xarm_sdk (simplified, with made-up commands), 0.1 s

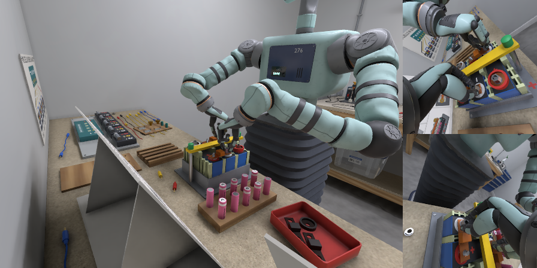R 368 -52 121, 0 0 -100, -80 60 0, 3, tips 12 28 104, 13 50 105, 5 37 55. L 423 51 120, 0 0 -100, -34 94 0, 1, tips 13 -30 104, 14 -50 105, 6 -37 54. Base. Camera 831 476 378, -55 -76 -34, -81 58 2
right.set_servo_cartesian([368.4, -52.2, 121.4, -179.9, -0.2, -127.1])
right.set_gripper_position(31)
right.move_thumb(12.4, 27.7, 104.0)
right.move_index(13.2, 49.7, 104.8)
right.move_middle(5.5, 36.7, 55.0)
left.set_servo_cartesian([423.3, 51.5, 120.3, 179.9, -0.1, -160.1])
left.set_gripper_position(10)
left.move_thumb(12.8, -29.8, 104.1)
left.move_index(13.9, -50.0, 105.1)
left.move_middle(5.8, -36.8, 53.8)
base.move(0.0, 0.0, 0.0)

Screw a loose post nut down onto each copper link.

right.set_servo_cartesian([368.3, -53.5, 121.0, -180.0, -0.2, -151.6])
right.set_gripper_position(0)
right.move_thumb(13.5, 34.9, 102.0)
right.move_index(13.6, 45.2, 103.5)
right.move_middle(5.5, 37.5, 53.7)
left.set_servo_cartesian([422.5, 50.7, 121.8, 179.9, -0.2, -179.6])
left.set_gripper_position(0)
left.move_thumb(14.3, -44.1, 98.8)
left.move_index(15.8, -36.0, 99.8)
left.move_middle(5.8, -37.5, 52.5)
base.move(0.0, 0.1, 0.0)
